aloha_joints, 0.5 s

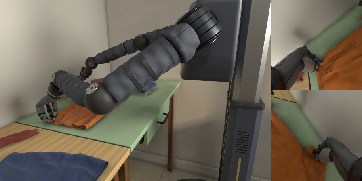R joints 79 10 -107 37 97 -33 3, 747 -85 817, 0 1 -100, 90 43 1, 0, tips 15 39 125, 22 51 126, 8 51 126, -13 47 122, -28 48 109. L joints 52 28 -55 72 32 -62 39, 684 191 816, 0 0 -100, -100 0 0, 0, tips 14 -41 125, 22 -52 126, 2 -50 125, -12 -47 122, -27 -49 109. Torso joints 685. Base. Camera 35 823 1201, 33 -89 -31, -94 -34 -4
[0.909, 0.484, -0.962, 1.262, 0.565, -1.084, 0.676, 0.00, 0.014, -0.041, 0.125, 0.022, -0.052, 0.126, 0.002, -0.050, 0.125, -0.012, -0.047, 0.122, -0.027, -0.049, 0.109, 1.371, 0.166, -1.862, 0.639, 1.685, -0.569, 0.056, 0.00, 0.015, 0.039, 0.125, 0.022, 0.051, 0.126, 0.008, 0.051, 0.126, -0.013, 0.047, 0.122, -0.028, 0.048, 0.109, 0.685, 0.000, 0.000, 0.000]

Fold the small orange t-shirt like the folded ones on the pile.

[0.911, 0.507, -0.952, 1.320, 0.564, -1.118, 0.689, 0.00, 0.022, -0.084, 0.099, 0.018, -0.025, 0.112, 0.005, -0.038, 0.119, -0.012, -0.047, 0.122, -0.027, -0.050, 0.109, 1.502, 0.236, -2.022, 0.866, 1.583, -0.540, 0.388, 0.00, 0.021, 0.084, 0.099, 0.018, 0.025, 0.113, 0.005, 0.038, 0.119, -0.013, 0.047, 0.122, -0.028, 0.049, 0.109, 0.686, 0.000, 0.000, 0.000]
